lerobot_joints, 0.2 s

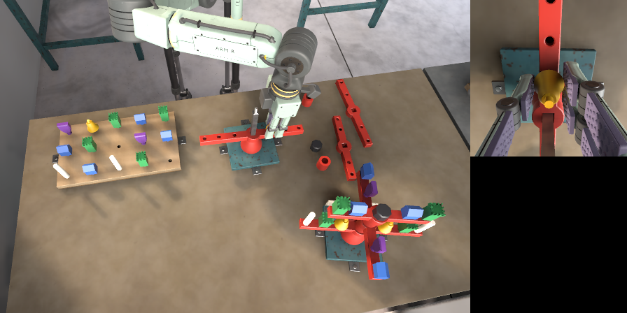R joints 33 113 -83 95 112 -97 151, 706 145 90, 1 -5 -100, 100 6 1, 28. Torso joints 584. Camera 1126 -23 776, -45 8 -89, 13 99 2
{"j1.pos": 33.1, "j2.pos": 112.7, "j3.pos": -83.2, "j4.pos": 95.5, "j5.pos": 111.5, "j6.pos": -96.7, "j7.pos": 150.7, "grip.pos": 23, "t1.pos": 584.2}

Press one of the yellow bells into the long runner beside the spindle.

{"j1.pos": 34.6, "j2.pos": 111.8, "j3.pos": -81.9, "j4.pos": 95.7, "j5.pos": 112.3, "j6.pos": -96.0, "j7.pos": 150.3, "grip.pos": 0, "t1.pos": 583.4}
